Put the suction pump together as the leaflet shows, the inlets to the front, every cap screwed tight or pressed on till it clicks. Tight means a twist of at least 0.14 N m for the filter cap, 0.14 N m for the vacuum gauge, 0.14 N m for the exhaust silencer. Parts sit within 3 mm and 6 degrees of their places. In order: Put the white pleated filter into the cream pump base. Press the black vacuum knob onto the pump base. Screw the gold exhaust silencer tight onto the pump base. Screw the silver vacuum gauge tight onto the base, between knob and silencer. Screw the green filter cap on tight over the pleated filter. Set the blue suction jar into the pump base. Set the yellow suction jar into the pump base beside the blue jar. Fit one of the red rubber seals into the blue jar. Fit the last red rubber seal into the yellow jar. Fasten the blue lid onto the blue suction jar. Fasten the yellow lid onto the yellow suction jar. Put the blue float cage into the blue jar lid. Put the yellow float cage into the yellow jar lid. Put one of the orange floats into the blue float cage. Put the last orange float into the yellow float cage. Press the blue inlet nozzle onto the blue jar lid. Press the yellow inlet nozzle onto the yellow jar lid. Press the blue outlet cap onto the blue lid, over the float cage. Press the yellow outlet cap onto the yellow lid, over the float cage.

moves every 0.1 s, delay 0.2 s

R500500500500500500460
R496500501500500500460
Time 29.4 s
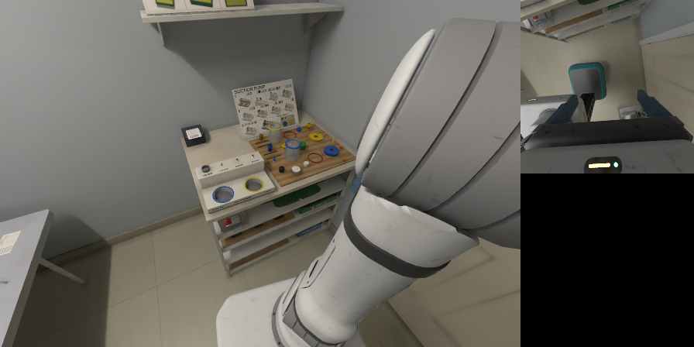C545 R582609345501600501597499526110e531518274 E486545

R489500502500499500460
R480500504500498500460
R472500506500497500460
R463500508500496500460
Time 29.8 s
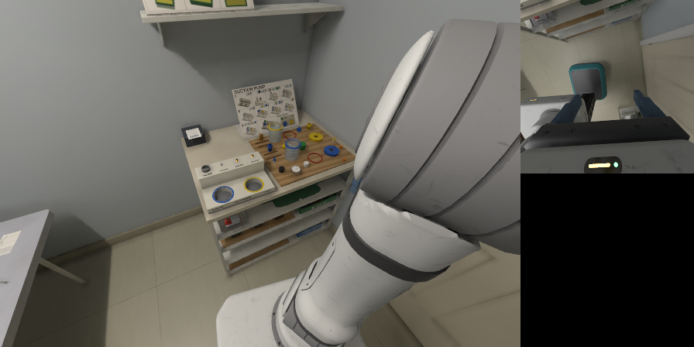C545 R577609346501600501596499527088e529518273 E486545

R455500510500495500463
R451500513500495501500
R450500515500495501500
R450501515500495501500
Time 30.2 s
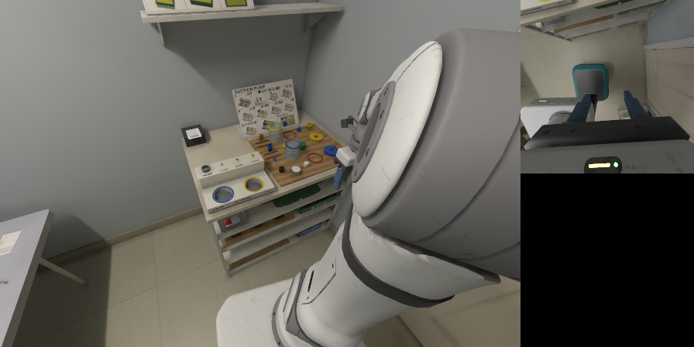C545 R559609350501600501594499533052e528518269 E486545

R448501512500495501500
R447500509500495501500
R447500506500494501500
R448501506500494501500
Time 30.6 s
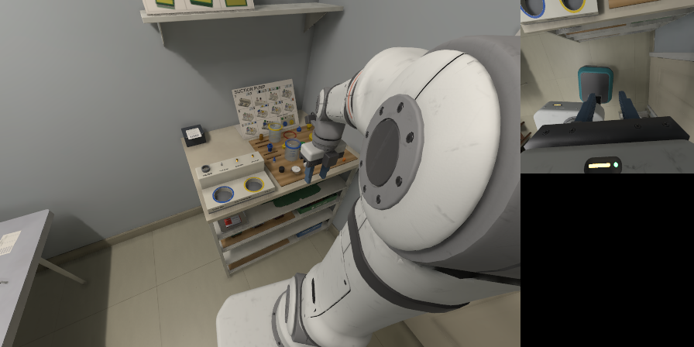C545 R539610354501600500592499540042e529518268 E486545

R448501508500495501500
R447501511500495501500
R447501511500495501500
R449501511500495501500
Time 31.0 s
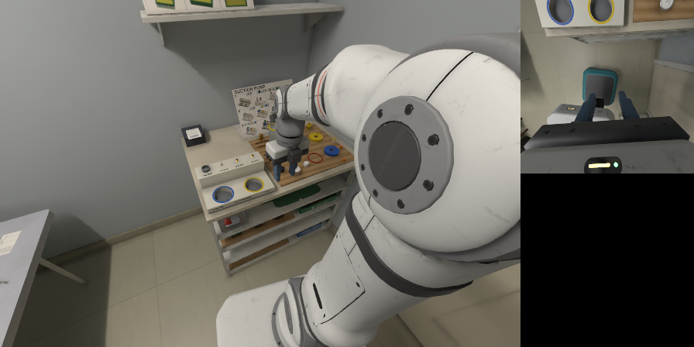C545 R516610357501600500588499547042e530518271 E486545

R450501511500495501500
R455501510500495501500
R462501508500496501500
R472500506500497501500
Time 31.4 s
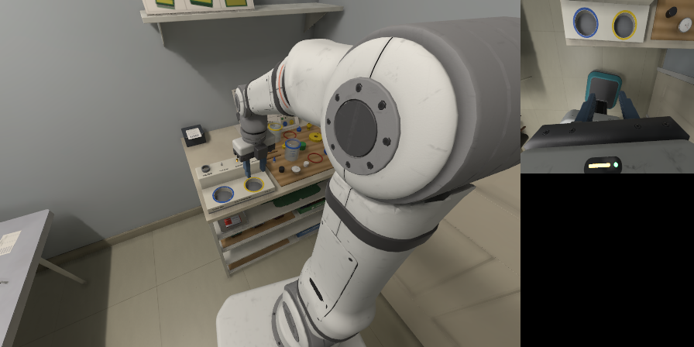C545 R494610361501600500584499554042e527518280 E486545

R481500505
R489500503500499501500
hold
R499500500
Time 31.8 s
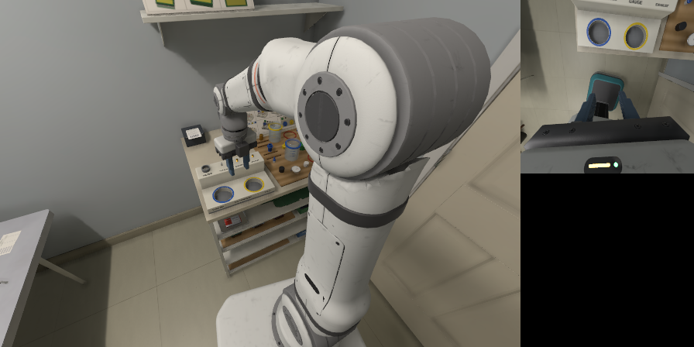C545 R483611364500600500582500557042e523519286 E486545

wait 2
B500500498
B500500493
B500500485
B500500475
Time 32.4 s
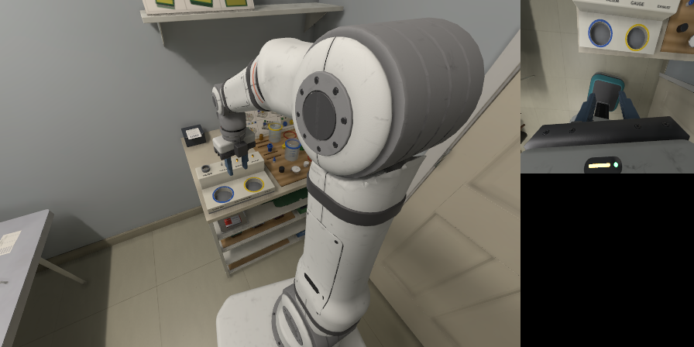C545 R482611364500600500582500557042e522519287 E486545

B500500466
R501500501 B500500457
B500499447
B499499438
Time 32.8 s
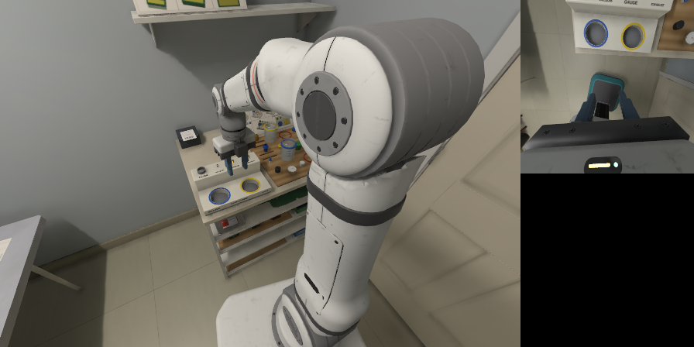C545 R482611364500600500582500557042e522519287 E486545

B500499428
R501500500 B500499422
B500499415
B500498406
